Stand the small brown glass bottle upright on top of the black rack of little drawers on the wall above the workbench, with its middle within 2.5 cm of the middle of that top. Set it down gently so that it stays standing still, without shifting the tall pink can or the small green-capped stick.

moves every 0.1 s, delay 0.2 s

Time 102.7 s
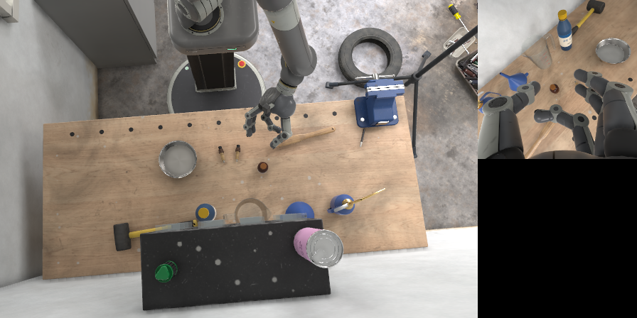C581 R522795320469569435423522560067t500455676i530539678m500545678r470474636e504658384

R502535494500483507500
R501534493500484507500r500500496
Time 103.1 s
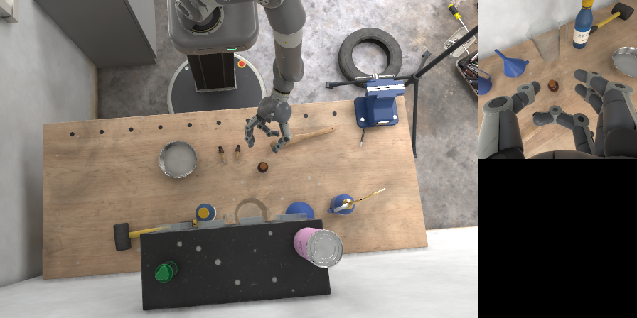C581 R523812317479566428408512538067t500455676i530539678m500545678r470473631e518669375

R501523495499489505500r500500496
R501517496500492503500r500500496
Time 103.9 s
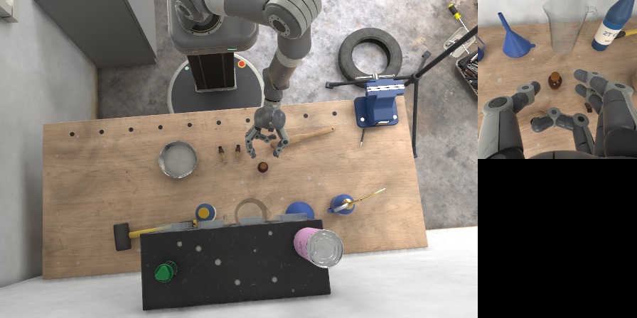C581 R524828314490565424401500513067t500455676i530539678m500545678r470474621e530685367

hold
R499506496
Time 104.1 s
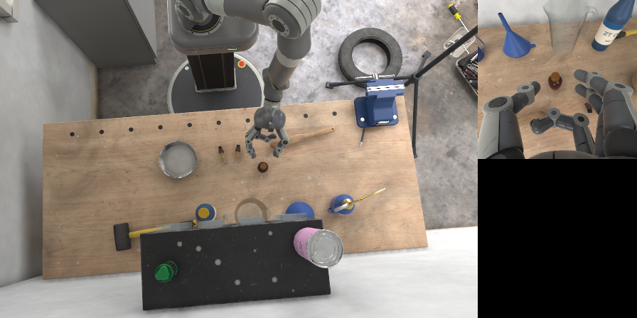C581 R524828313490565424401500513067t500455676i530539678m500545678r470475619e530684367

R499513491
R499520487
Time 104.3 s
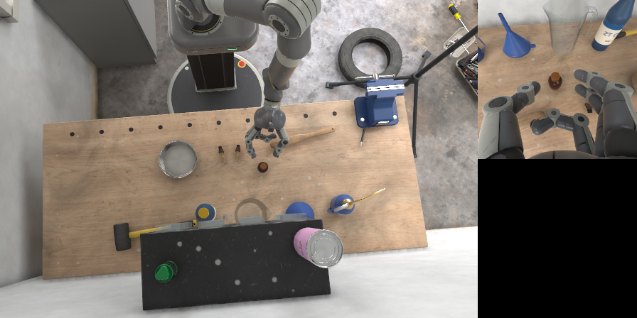C581 R524828313490565424401500513067t500455676i530539678m500545678r470475619e530684367

R498524486
R498524486499499500500
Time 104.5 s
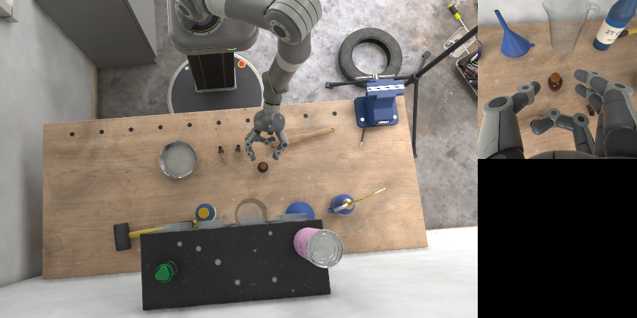C581 R524832311490565424401500513067t500455676i530539678m500545678r470475619e531687365

R498523487
R498520489
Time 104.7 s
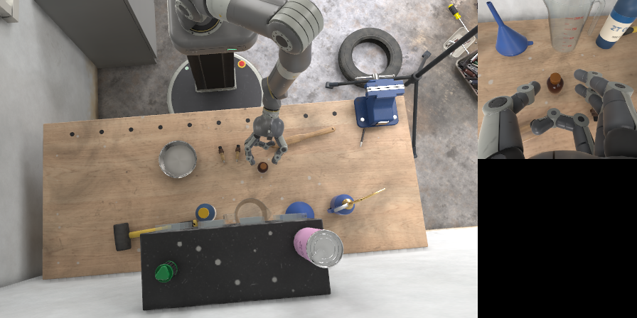C581 R524837307490564424401500513067t500455676i530539678m500545678r470475619e533693362

R499515491
R499510495
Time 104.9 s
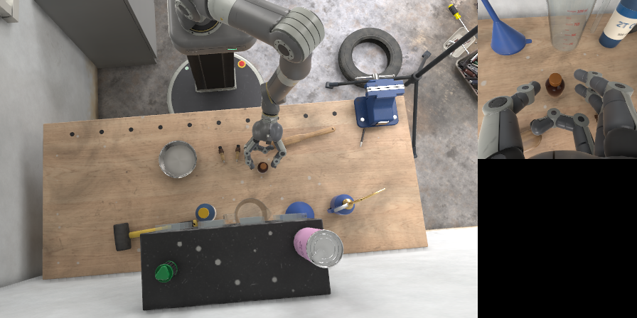C581 R523842305490564424401500513067t500455676i530539678m500545678r470475619e535698359

R499507497e498506493
hold
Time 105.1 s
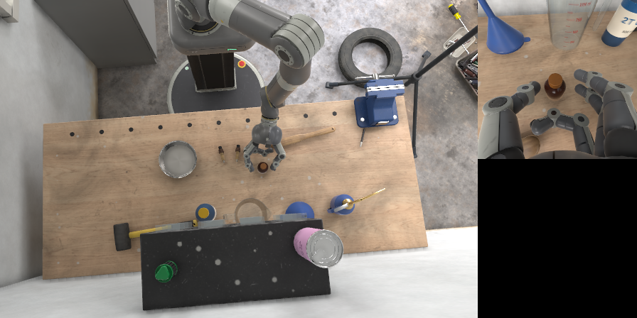C581 R523845303490564424401500513067t500455676i530539678m500545678r470475619e535702357

hold
R500500500
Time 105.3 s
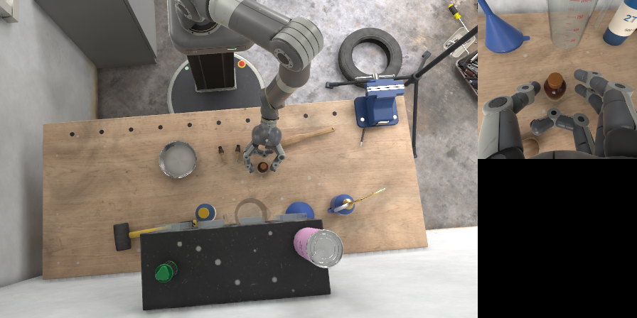C581 R523846302490564424401500512067t500455676i530539678m500545678r470475619e535704356

hold
Rt500510500m500490500
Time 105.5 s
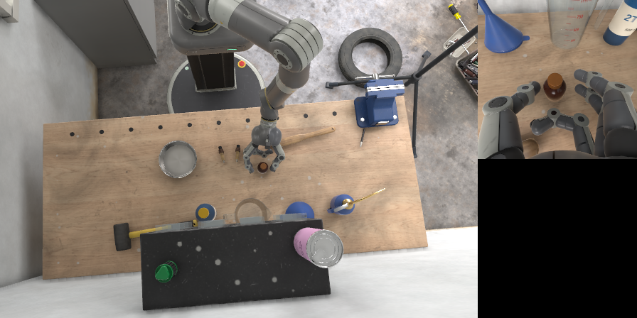C581 R523847302490564424401500512067t500455676i530539678m500545678r470475619e535704355

Rm500491501
Rm500492501
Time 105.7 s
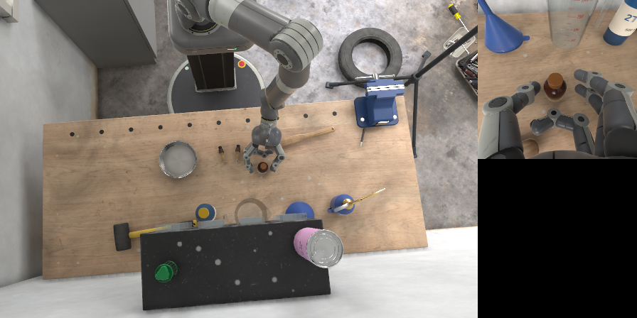C581 R523847302491564424401500512066t500455676i530539678m500545678r470475619e535704355

Rm500492500
Rm500491500
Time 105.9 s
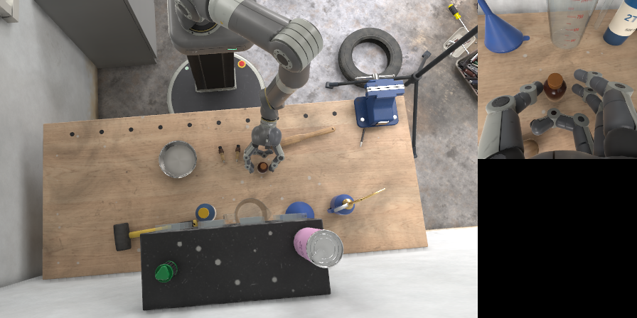C581 R523847302491564424401500512055t500461676i530539678m500539678r470475619e535704355

Rm500490499
Rm500491499
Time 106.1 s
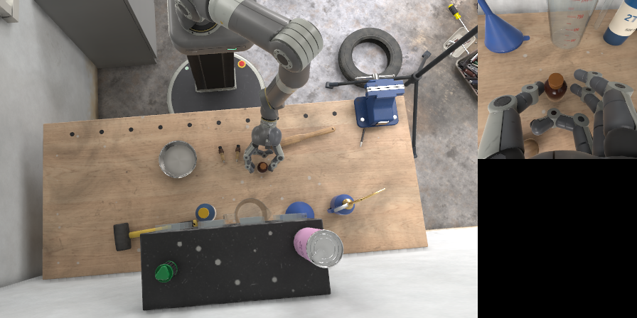C581 R523847302491564424401500512047t500464676i530539678m500534679r470475619e535704355

Rt500501500m500493499
Rm500495500
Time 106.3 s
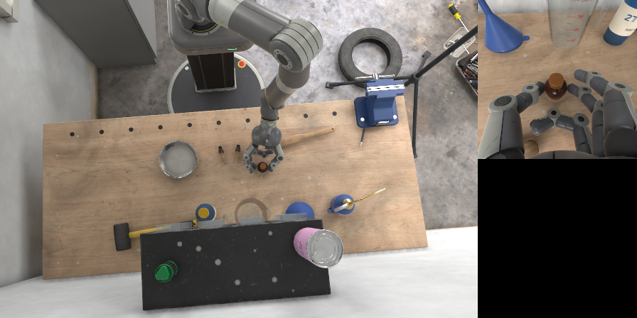C581 R523847302491564424401500512042t500464676i530539678m500530679r470475619e535704355

Rt500502499m500493499
Rt500503499m500491499
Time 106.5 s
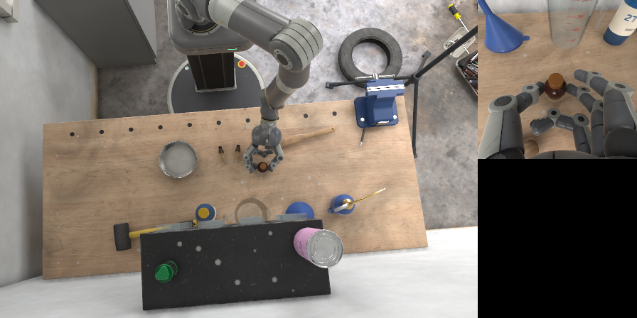C581 R523847302491564424401500512038t500464676i530539678m500526678r470475619e535704355

Rt500504499m500491499
Rt500505499m500490498
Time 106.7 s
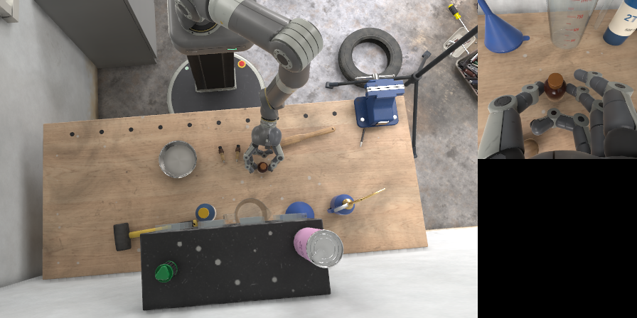C581 R523847302490564424401500512037t500464676i530539678m500525679r470475619e535704355

Rt500506499
R500495500t500508499m500490496
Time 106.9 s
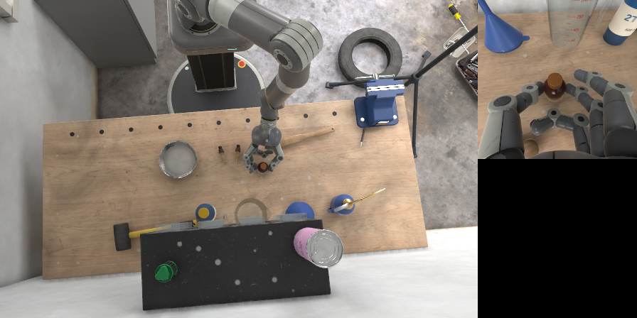C581 R523847302490564424401500512037t500464676i530539678m500524679r470475619e535704355

R500489500
R500482500
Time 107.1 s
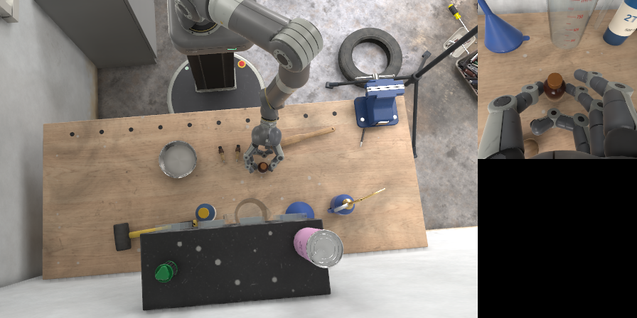C581 R523847302490564424401500512036t500464676i530539678m500523679r470475619e535704355

R500476500
R500470500
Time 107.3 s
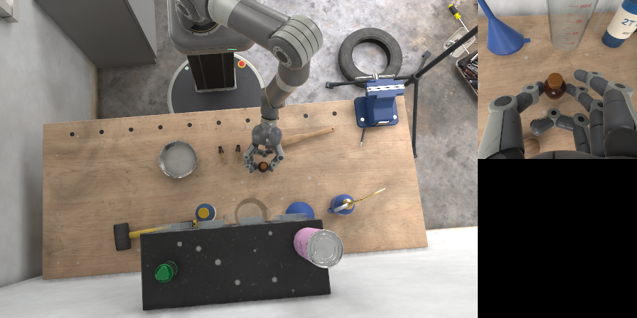C581 R523844302490564424401500512036t500465676i530539678m500523679r470475619e534702356

R500467500
R500472500
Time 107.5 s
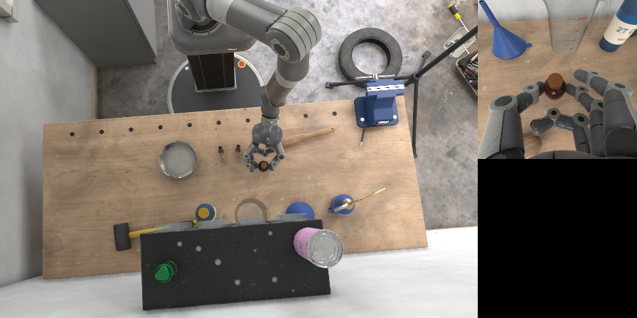C581 R523838302491564424401500512036t500465676i530539678m500523679r470475619e532696358

R499480500
R499490500
